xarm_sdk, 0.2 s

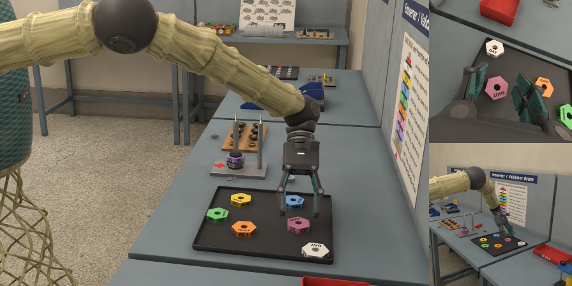R 912 -255 54, -3 -67 -74, -100 5 0, 60. Base. Camera 799 -1257 591, -7 93 -36, 100 7 -1
arm.set_servo_cartesian([912.2, -255.3, 54.5, -179.9, -41.9, -93.1])
arm.set_gripper_position(457)
base.move(0.0, 0.0, 0.0)

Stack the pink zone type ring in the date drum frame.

arm.set_servo_cartesian([911.7, -258.7, 43.8, -179.9, -41.8, -93.4])
